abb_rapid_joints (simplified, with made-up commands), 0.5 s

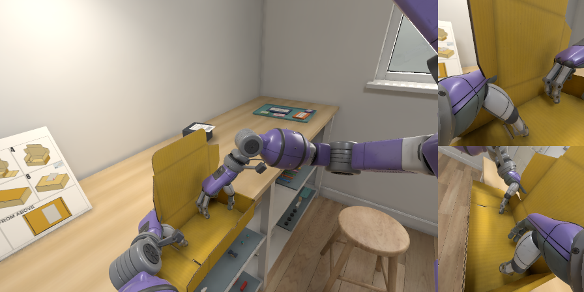R joints 85 30 -51 91 65 -71 -12, 572 -49 36, -1 0 -100, 54 84 -1, 58, tips 15 10 125, 23 83 126, 6 83 126, -10 40 66. L joints 69 32 -36 82 76 -41 5, 634 75 28, 6 -64 -77, -92 26 -29, 88, tips 20 7 122, 21 -96 125, 4 -96 125, -12 -96 122. Torso joints 355. Base. Camera 231 350 516, 56 -69 -45, -79 -62 -4
T_ROB_R: MoveAbsJ [84.7,29.5,-50.5,90.9,65.2,-70.9,-11.8], v10, fine, tool0;
T_ROB_R: g_MoveTo 57.6;
T_ROB_R: Set_thumb [14.6,10.3,124.5];
T_ROB_R: Set_index [23.2,82.6,125.9];
T_ROB_R: Set_middle [5.9,83.1,125.5];
T_ROB_R: Set_ring [-9.9,40.4,66.1];
T_ROB_L: MoveAbsJ [69.1,32.1,-36.4,82.5,76.3,-40.7,5.0], v10, fine, tool0;
T_ROB_L: g_MoveTo 87.6;
T_ROB_L: Set_thumb [20.4,6.9,122.1];
T_ROB_L: Set_index [20.8,-95.7,125.4];
T_ROB_L: Set_middle [4.2,-95.7,125.4];
T_ROB_L: Set_ring [-12.4,-96.5,121.8];
Set_torso [355.3];
Set_base [0.0,0.0,0.0];

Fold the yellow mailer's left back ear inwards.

T_ROB_R: MoveAbsJ [81.7,29.2,-51.2,89.0,63.4,-67.0,-14.1], v60, fine, tool0;
T_ROB_R: g_MoveTo 57.7;
T_ROB_R: Set_thumb [14.7,10.3,124.5];
T_ROB_R: Set_index [23.2,82.8,125.9];
T_ROB_R: Set_middle [5.9,83.3,125.5];
T_ROB_R: Set_ring [-10.2,40.3,66.0];
T_ROB_L: MoveAbsJ [68.1,31.5,-36.5,83.4,72.4,-38.5,7.9], v10, fine, tool0;
T_ROB_L: g_MoveTo 93.4;
T_ROB_L: Set_thumb [10.6,13.1,119.7];
T_ROB_L: Set_index [21.0,-96.1,125.2];
T_ROB_L: Set_middle [4.3,-95.5,125.4];
T_ROB_L: Set_ring [-12.4,-96.1,121.7];
Set_base [-0.1,0.0,0.0];
